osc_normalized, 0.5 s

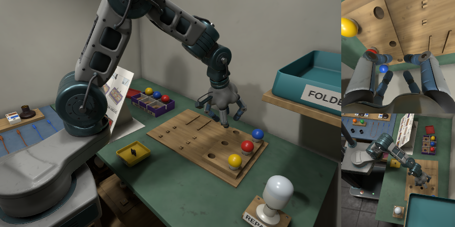R 657 -130 136, 37 -10 -93, 82 51 27, 48, tips 0 -33 157, 33 0 158, 0 33 157, -33 0 157. Base. Camera 40 -422 533, 63 59 -51, 70 -72 3

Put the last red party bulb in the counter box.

[-0.058, -0.541, -0.058, -0.011, -0.017, -0.082, 0.40, 0.000, 0.000, 0.000, 0.000, 0.000, 0.000, 0.000, 0.000, 0.000, 0.000, 0.000, 0.000, 0.000, 0.000, 0.000]
